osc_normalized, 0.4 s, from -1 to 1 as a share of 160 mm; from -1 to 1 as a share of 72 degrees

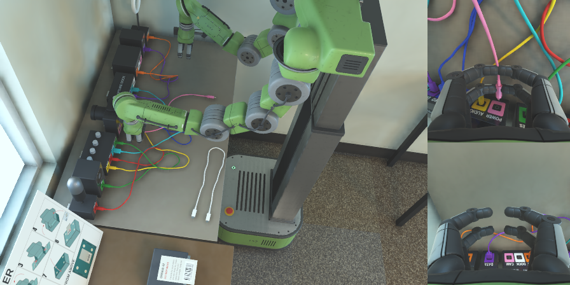R 442 -323 74, 0 0 -100, -1 100 0, 17, tips 18 -17 131, 18 17 130, -18 17 131, -18 -16 131. L 565 95 22, -4 -26 -97, -1 97 -26, 0, tips 18 3 128, 18 -6 128, -18 -10 128, -18 11 128. Base. Camera 269 993 1337, 0 -57 -82, -99 -11 8

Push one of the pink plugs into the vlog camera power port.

[0.000, 0.000, 0.000, 0.000, 0.000, 0.000, 0.72, 0.000, 0.000, 0.000, 0.000, 0.000, 0.000, 0.000, 0.000, 0.000, 0.000, 0.000, 0.000, 0.003, -0.006, -0.001, 0.000, 0.000, 0.000, 1.00, 0.000, 0.000, 0.000, 0.000, 0.000, 0.000, 0.000, 0.000, 0.000, 0.000, 0.000, 0.000, 0.000, 0.000, 0.000]
